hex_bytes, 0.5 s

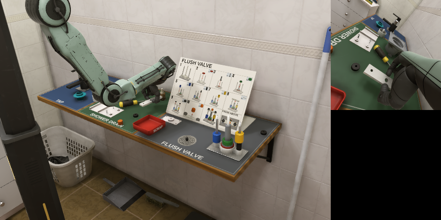R -116 748 1523, 0 100 1, -66 -1 75, 13, tips 23 33 128, 24 78 130, 8 54 78, -14 50 69. Base. Camera 802, -3 47 88, 100 6 0

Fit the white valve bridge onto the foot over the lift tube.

80E3254E77FB6DEB46EB0800800800800800800800800800800800800800800800
